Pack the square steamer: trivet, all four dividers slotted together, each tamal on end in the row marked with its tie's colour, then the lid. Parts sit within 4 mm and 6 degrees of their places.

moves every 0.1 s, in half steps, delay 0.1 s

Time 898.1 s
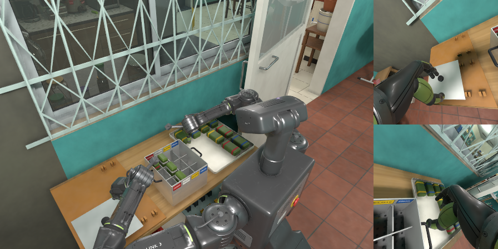C539 R501726508505599512501488599038t515510624i515583625m506543574r490540566l479539559e569669505 L439718408499600501588501453050t515486624i524421625m507421625r490460566l478461560e446671320

R585498566498538510500e571502515
R582508562499536508500
R576520557499534508500
R564532551499534508500
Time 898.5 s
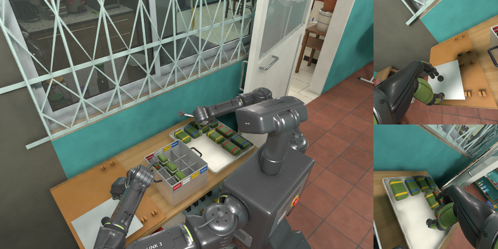C539 R519727523501599510529490595038t515510624i515583625m506543574r490540566l479539559e586671509 L439718408499600500588501453050t515486624i524421625m507421625r490460566l478461560e446672320

R557548544499532508500
R553558540499530508500
R550562539499530508500
R550564537499532508500e524520498
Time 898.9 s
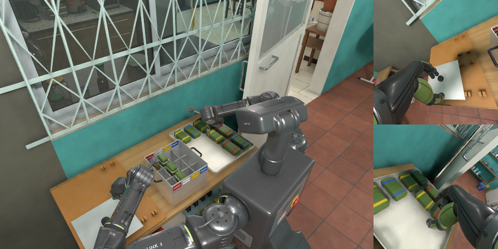C539 R532737533497600509552494585038t515510624i515583625m506543574r490540566l479539559e595677509 L439718408499600501588501453050t515486624i524421625m507421625r490460566l478461560e446672320

R550562537499532508500
R546558533499528508500
R539552530499524508500
R530536522501518506500
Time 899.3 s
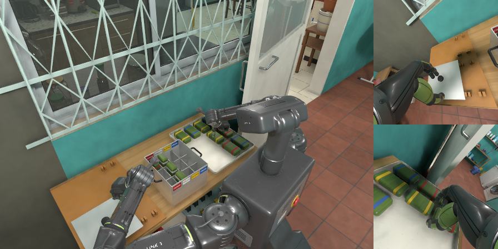C539 R542751541493599509570498571038t515510624i515583625m506543574r490540566l479539560e599682509 L439718408499600500588501453050t515486624i524421625m507421625r490460566l478461560e446671320

R520522513500512502500
R509510505
hold
hold
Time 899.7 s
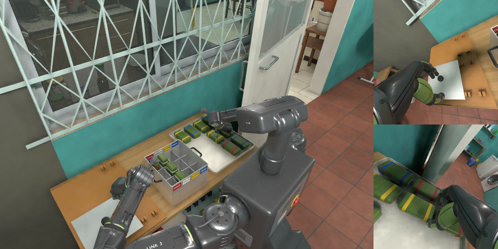C539 R546757545492599509577500564038t515510624i515583625m506543574r490540566l479539560e601685508 L439718408499600500588501453050t515486624i524421625m507421625r490460566l478461560e446671320

hold
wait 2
R498498498
hold
hold
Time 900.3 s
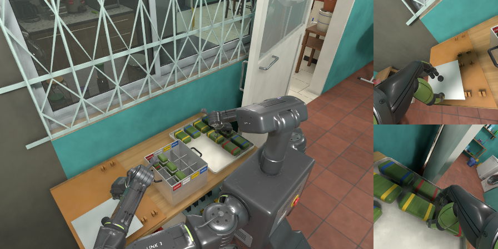C539 R546757545492599510577500564038t515510624i515583625m506543574r490540566l479539560e600685509 L439718408499600500588501453050t515486624i524421625m507421625r490460566l478461560e446671320

hold
R502504498
R501512496498498500500
R501522496
R502528498498498500500
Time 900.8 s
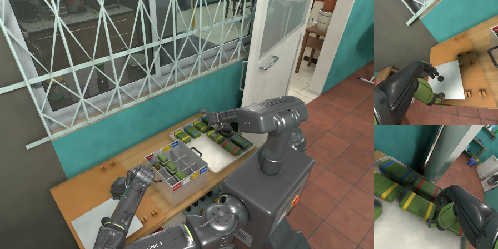C539 R546759544492599509577501564038t515510624i515583625m506543574r490540566l479539560e600685508 L439718408499600500588501453050t515486624i524421625m507421625r490460566l478461560e446671320

R502530498
R502526498
R502520500
R502512500
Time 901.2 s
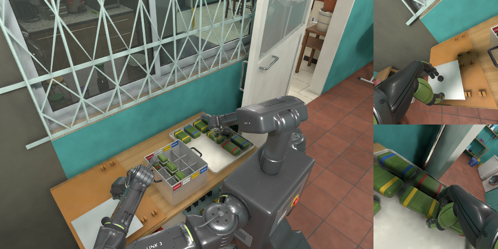C539 R546765544492599508576501565038t515510624i515583625m506543574r490540566l479539560e599688508 L439718408499600500588501453050t515486624i524421625m507421625r490460566l478461560e446671320

hold
hold
Rt500505500i500495500
hold
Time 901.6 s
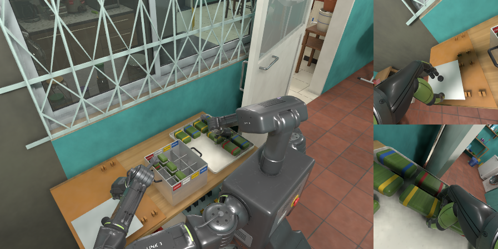C539 R546767544492599508576501565038t515510624i515583625m506543574r490540566l479539560e599689508 L439718408499600500588501453050t515486624i524421625m507421625r490460566l478461560e446671320

Rt500505500i500495500
Rt500502500i500498500
Rt500506500i501494500m500500498r500500498l500500498
Rt501508499i501492499m500500497r500500497l501500497
Ri501492499m500500497r500500497
Rt501509499i501491499m500500497r500500497l501501497
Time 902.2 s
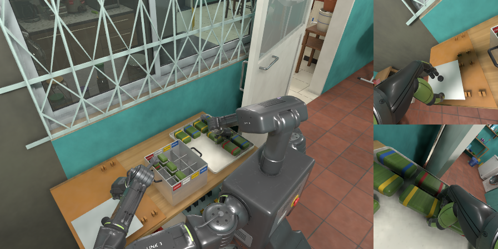C539 R546767544492599508576501565033t515514624i515580625m506543572r490540564l479539557e599689508 L439718408499600500588501453050t515486624i524421625m507421625r490460566l478461560e446671320

Rt500509499m500500497r500500497
Rm500500497r500500497l500500498
Rm500500497r500500497l500500498
R500496500
R500490500i500491499m500500497r500501497l500501498
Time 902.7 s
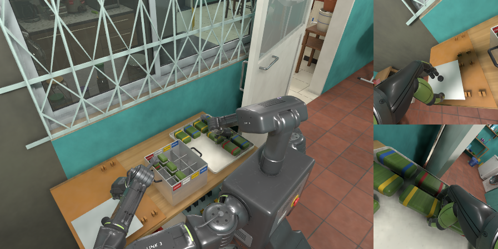C539 R546767544492599508576501565032t515514624i515579625m506543568r490540560l479540554e599689508 L439718408499600500588501453050t515486624i524421625m507421625r490460566l478461560e446671320

R500480498
R502462498e509480503
R502444500t501509499m500501498r499501499l500501499e511470504
R502426500e515466504
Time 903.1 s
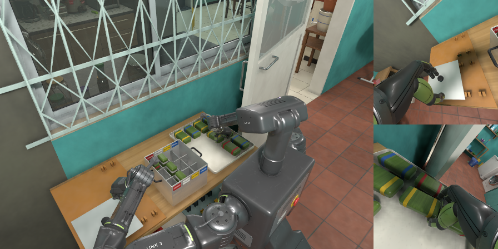C539 R546763544492599508576501565032t515514624i515579625m506543565r490541557l479541552e600687508 L439718408499600500588501453050t515486624i524421625m507421625r490460566l478461560e446671320

R501412496e515464504
R495408493500496500500m500501499r500501499l500500499
R488414486500490500500
R474422478502482500500
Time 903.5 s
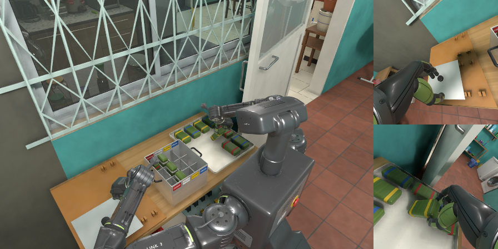C539 R545746544492599508575501566033t515514624i515579625m506545563r490542556l478542551e603680509 L439718408499600500588501453050t515486624i524421625m507421625r490460566l478461560e446672320

R465432469502474500500
R456442462502468498500
R451446459502464498500
R449448459502464500500e480476501
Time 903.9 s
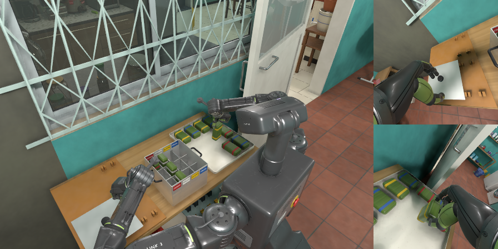C539 R538732538491599508562500579033t515514624i515579625m506545563r490542556l478542551e602675509 L439718408499600500588501453050t515486624i524421625m507421625r490460566l478461560e446672320

R449448459502464500500e482472501
R449450459502462500500
R449450457502462498500
R449448457504462497500
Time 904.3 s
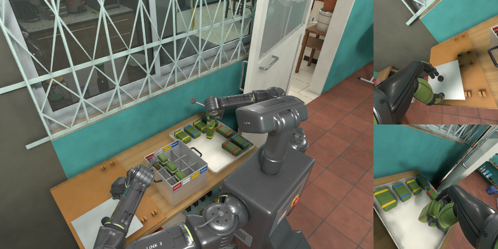C539 R527721529489599507538498593033t515514624i515579625m506545563r490542556l478542551e598669509 L439718408499600500588501453050t515486624i524421625m507421625r490460566l478461560e446671320

R449448459502464500500
R449452459502464500500
R449460457502462500500e477478497
R449472457502462500500e473482496
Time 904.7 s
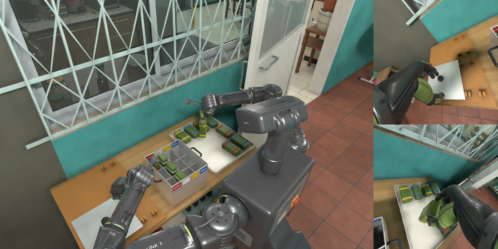C539 R515711520489599505510496599033t515514624i515579625m506545563r490542556l478542551e593665509 L439718408499600500588501453050t515486624i524421625m507421625r490460566l478461560e446671320

R447482456502464500500e471488496
R445490456502464500500e469494497
R445496456502462500500e469498497
R445498456502462500500e467498495
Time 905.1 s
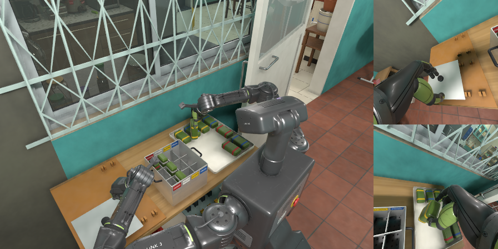C539 R503707510488599504482494598033t515514624i515579625m506545563r490542556l478542551e587662508 L439718408499600500588501453050t515486624i524421625m507421625r490460566l478461560e446672320

R445498456502462500500
R447498456502464500500
R447498456502464500500
R449498457502468500500
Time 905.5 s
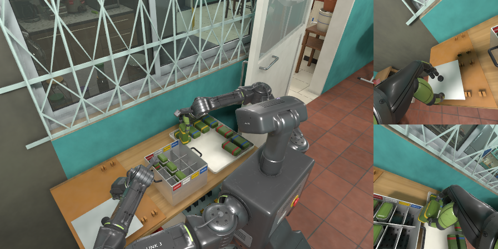C539 R491707500488599502455493589033t515514624i515579625m506545563r490542556l478542551e579662507 L439718408499600500588501453050t515486624i524421625m507421625r490460566l478461560e446672320

R454498461502474500500
R463498467502482502500e468498491
R472496476500490502500t499508499r500501500e472494490
R481496485e481496493
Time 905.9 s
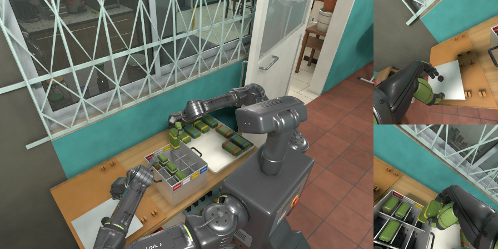C539 R481707492488599501439492578033t515514624i515579625m506545563r490542556l478542551e572663505 L439718408499600501588501453050t515486624i524421625m507421625r490460566l478461560e446671320

R490498489500498500500
hold
hold
hold
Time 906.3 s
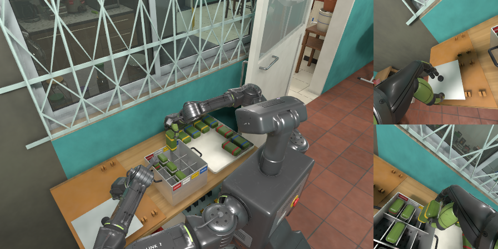C539 R477707489488599501437492577033t514514624i515579625m506545563r490543556l478542551e568662504 L439718408499600501588501453050t515486624i524421625m507421625r490460566l478461560e446672320

hold
hold
R506496501
hold
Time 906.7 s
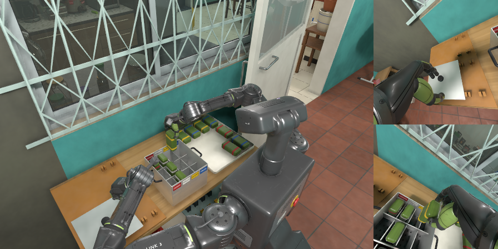C539 R477707489488599501437492577033t514514624i515579625m506545563r490543556l478542551e569662504 L439718408499600501588501453050t515486624i524421625m507421625r490460566l478461560e446672320

Rt501509499
hold
R502498500
hold
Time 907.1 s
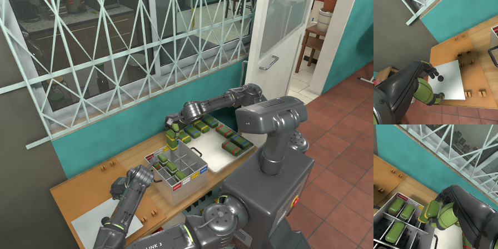C539 R478707489488599501437492577033t514514624i515579625m506545563r490543556l478542551e569662504 L439718408499600501588501453050t515486624i524421625m507421625r490460566l478461560e446672320

R502504500500500502500
R504514497499500504500
R504530497497500507500
R504542497497502507500
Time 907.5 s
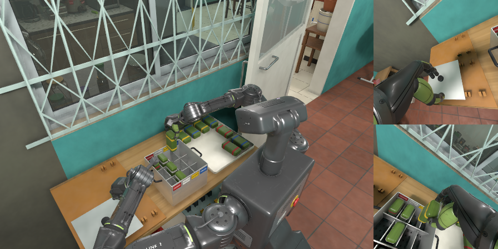C539 R478709489487599501437491577033t514514624i515579625m506545563r490543556l478542551e569663504 L439718408499600501588501453050t515486624i524421625m507421625r490460566l478461560e446672320

R502554498499502504500
R502562498501500504500e496532501
R502570498e500534502
R504570499e498536500 Le498502500
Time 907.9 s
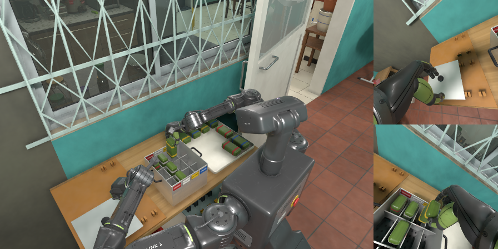C539 R478721488483599499438490578033t514514624i515579625m506545563r490543556l478542551e570670505 L439718408499600500588501453050t515486624i524421625m507421625r490460566l478461560e446671320

R504566499e493536497
R502554500
R504544499
R502524500
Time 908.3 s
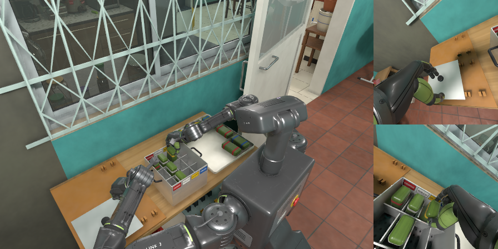C539 R478736488483599499438490578033t514514624i515579625m506545563r490543556l478542551e569678505 L439718408499600500588501453050t515486624i524421625m507421625r490460566l478461560e446672320

R502516500
R502508500t501506500i501493500
R504506499t500502500i500498500
Rt500499500i500501500
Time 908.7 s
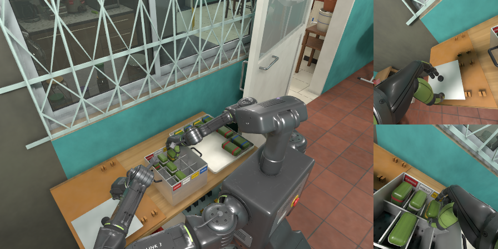C539 R478740488483598499438490578033t515515624i515579625m506545563r490543556l478542551e569681504 L439718408499600501588501453050t515486624i524421625m507421625r490460566l478461560e446672320

Rt500496500i500503500
Rt500496500
R502498500
hold
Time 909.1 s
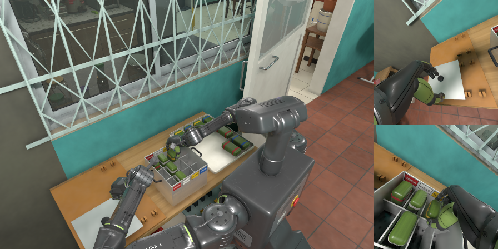C539 R478741488483599499438490578038t514511624i515583625m506545563r490543556l478542551e569681504 L439718408499600500588501453050t515486624i524421625m507421625r490460566l478461560e446672320

hold
R502494500i500501500
R502492500
R502486500
R504480501
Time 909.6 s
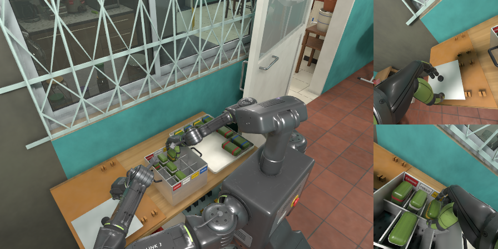C539 R478740488483599499438490578039t515510624i515583625m506545563r490543556l478542551e569681504 L439718408499600501588501453050t515486624i524421625m507421625r490460566l478461560e446672320

R506470501
R509460505500502500500
R521454515498510500500i500499500m500499502r500499501l500499501e513468506
R536456527498516500500m500499505r500500503e526470510 Le500494500
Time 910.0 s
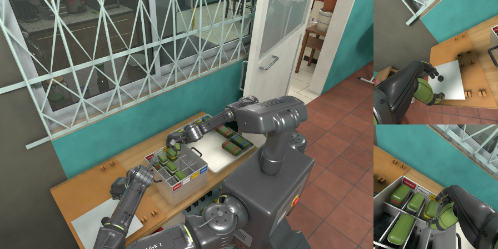C539 R478734489483599500439490578040t515510624i515584625m506545563r490543556l478542551e570678505 L439718408499600501588501453050t515486624i524421625m507421625r490460566l478461560e446672320

R555466542498524500500m500500506r500499504l500499504e540482512
R569478556498532500500m500500506r500497504e552492512
R578488563496536501500m500500506r500498506l501499506e558496511
R580494563496536499500m500499505r500500504l501500503e560498509
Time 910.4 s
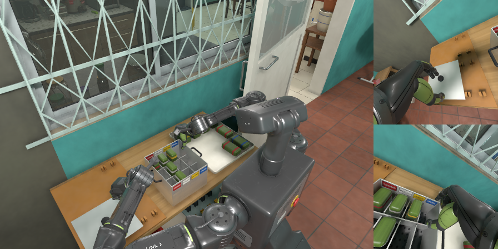C539 R489727498483599501453491588039t515510624i515583625m506544569r490541560l478540554e579673508 L439718408499600501588501453050t515486624i524421625m507421625r490460566l478461560e446671320

R580498563498536498500r500501503l500500503e560498507
R582500560498536500500r500500502l500500502e559502505
R582498562498538500500e559498501
R580498563496538499500
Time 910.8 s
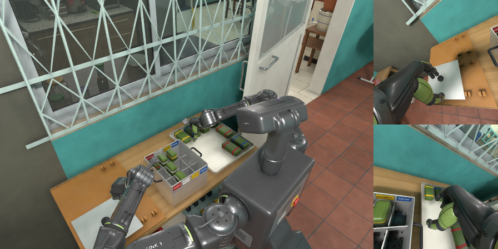C539 R506727512484599503479493597039t515510624i515583625m506543574r490541565l478540558e592673509 L439718408499600500588501453050t515486624i524421625m507421625r490460566l478461560e446671320

R580498563496536499500r500500501
R580498561498536500500l501499501
R580500561498538500500
R580502561498538498500e544500495
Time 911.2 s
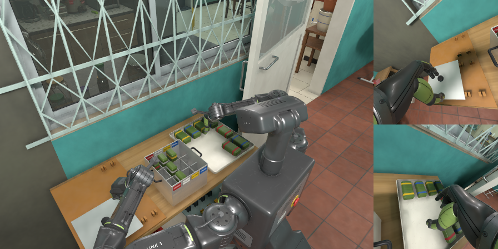C539 R523727526485599505506496600039t515510624i515583625m506543574r490540566l478539559e605674509 L439718408499600501588501453050t515486624i524421625m507421625r490460566l478461560e446671320

R574508558498536498500e536498495
R569518552498536500500e529502493
R562534547498534500500
R555550542498532498500
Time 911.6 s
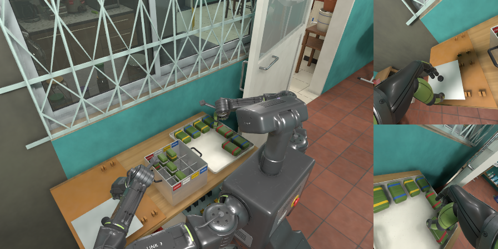C539 R539729539487599507534498594039t515510624i515583625m506543574r490540566l479539560e613674508 L439718408499600500588501453050t515486624i524421625m507421625r490460566l478461560e446671320

R548558537498532498500
R546562533498532500500
R544564534498532500500
R544564534498532500500
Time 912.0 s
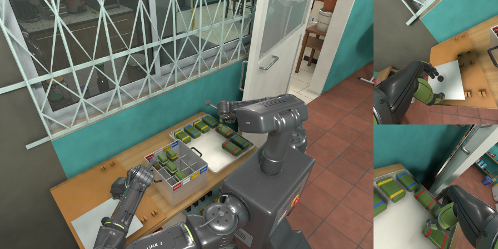C539 R550742548489599507556500583039t515510624i515583625m506543574r490540566l479539560e614678507 L439718408499600500588501453050t515486624i524421625m507421625r490460566l478461560e446671320

R541558530498528500500
R536550527500524500500e488512502
R525536518500518500500
R516520512500512500500
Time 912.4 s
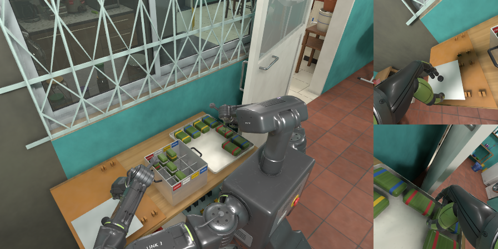C539 R559755555491599508572501569039t515510624i515583625m506543574r490540566l479539560e612683507 L439718408499600500588501453050t515486624i524421625m507421625r490460566l478461560e446671320

R509508505500506500500
hold
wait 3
R500498498
hold
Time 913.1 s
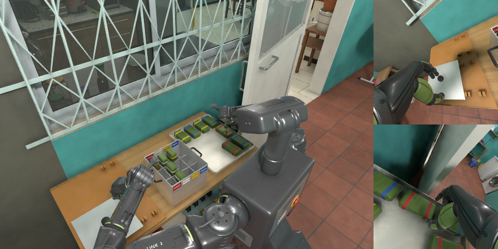C539 R561758557491599508576501565039t515510624i515583625m506543574r490540566l479539560e611684507 L439718408499600500588501453050t515486624i524421625m507421625r490460566l478461560e446671320

R500498498
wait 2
R500502498
R500510498
R500518500
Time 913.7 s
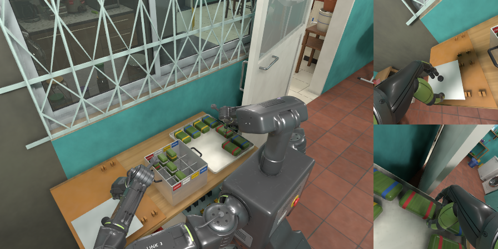C539 R560759556491599508576501565039t515510624i515583625m506543574r490540566l479539560e611684507 L439718408499600500588501453050t515486624i524421625m507421625r490460566l478461560e446671320

R502524500
R502526500
R502524498
R500518498
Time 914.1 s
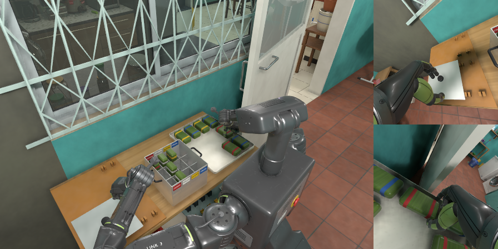C539 R560765557491599508576501565039t515510624i515583625m506543574r490540566l479539560e610686507 L439718408499600500588501453050t515486624i524421625m507421625r490460566l478461560e446671320

R500510500
hold
hold
R502498498t500505500i500495500
hold
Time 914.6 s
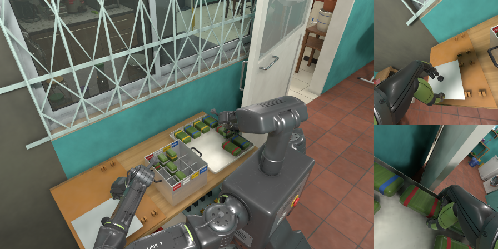C539 R560767557491599508576501565039t515510624i515583625m506543574r490540566l479539560e609687507 L439718408499600500588501453050t515486624i524421625m507421625r490460566l478461560e446671320

Rt500505500i500495500
Rt501501500i501498500
Rt501506500i501494500m500500499r500500498l500501498
Rt501509499i501491499m500500497r500500497l501500497
Rl501500497
Rt500510499i501491499m500500497r500500497l501500497
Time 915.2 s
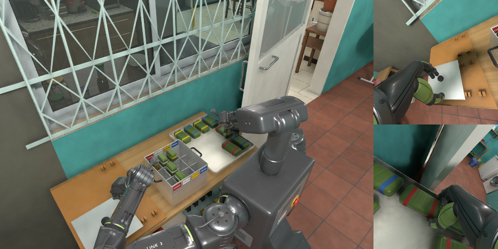C539 R561767557491599508576501565033t515513624i515580626m506543573r490540565l479539558e609687507 L439718408499600500588501453050t515486624i524421625m507421625r490460566l478461560e446671320

Rm500500497r500500497
Rm500500497r500500497l500500498
Rm500500497r500500497l500500498
R500496498
